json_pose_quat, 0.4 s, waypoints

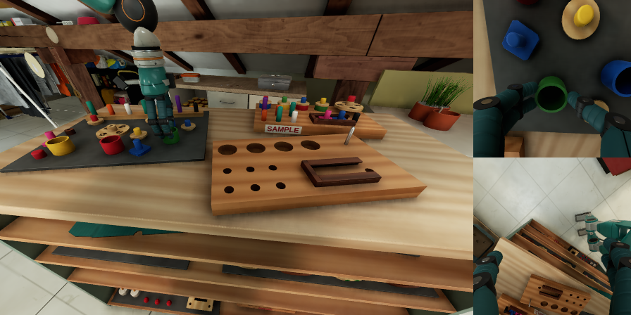R 360 -295 335, 0 1 -100, -98 21 0, 126, tips 0 -75 146, 12 74 147, -12 74 147. L 315 476 47, 0 0 -100, 62 79 0, 37, tips 0 28 146, 12 -26 147, -12 -27 147. Base. Head 46 36. Camera 169 63 239, 56 58 -59, 72 -70 0
{"right": {"position": [0.360, -0.295, 0.335], "rotation": [0.002, -0.630, 0.776, 0.005], "gripper": 0.126, "thumb": [0.000, -0.075, 0.146], "index": [0.012, 0.074, 0.147], "middle": [-0.012, 0.074, 0.147]}, "left": {"position": [0.315, 0.476, 0.047], "rotation": [0.001, 0.327, 0.945, 0.000], "gripper": 0.037, "thumb": [0.000, 0.028, 0.146], "index": [0.012, -0.026, 0.147], "middle": [-0.012, -0.027, 0.147]}, "base": [0.000, 0.000, 0.000], "head": [0.800, 0.627]}

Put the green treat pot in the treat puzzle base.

{"left": {"position": [0.333, 0.453, 0.072], "gripper": 0.022, "thumb": [0.000, 0.019, 0.143], "index": [0.012, -0.021, 0.145], "middle": [-0.012, -0.020, 0.146]}, "head": [0.798, 0.626]}
